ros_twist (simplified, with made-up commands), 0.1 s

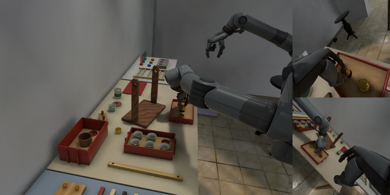R 481 -421 305, 0 -1 -100, 88 48 -1, 28, tips 17 15 123, 26 76 125, 6 43 74, -13 40 67. L 556 -206 56, 1 0 -100, 22 98 0, 13, tips 17 -26 123, 25 -65 125, 6 -44 67, -13 -41 60. Base. Camera 239 816 636, 42 -78 -46, -87 -49 4

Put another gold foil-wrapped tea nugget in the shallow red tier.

right_twist: {linear: {x: 0.000, y: 0.000, z: 0.000}, angular: {x: 0.00, y: 0.00, z: 0.00}}
right_gripper: {position: 0.028}
right_thumb: {thumb_x: 0.000, thumb_y: 0.000, thumb_z: 0.000}
right_index: {index_x: 0.000, index_y: 0.000, index_z: 0.000}
right_middle: {middle_x: 0.000, middle_y: 0.000, middle_z: 0.000}
right_ring: {ring_x: 0.000, ring_y: 0.000, ring_z: 0.000}
left_twist: {linear: {x: 0.001, y: -0.001, z: -0.031}, angular: {x: 0.00, y: 0.00, z: 0.00}}
left_gripper: {position: 0.000}
left_thumb: {thumb_x: 0.000, thumb_y: 0.000, thumb_z: 0.000}
left_index: {index_x: 0.000, index_y: 0.000, index_z: 0.000}
left_middle: {middle_x: 0.000, middle_y: 0.000, middle_z: 0.000}
left_ring: {ring_x: 0.000, ring_y: 0.000, ring_z: 0.000}
cmd_vel: {linear: {x: 0.000, y: 0.000}, angular: {z: 0.00}}
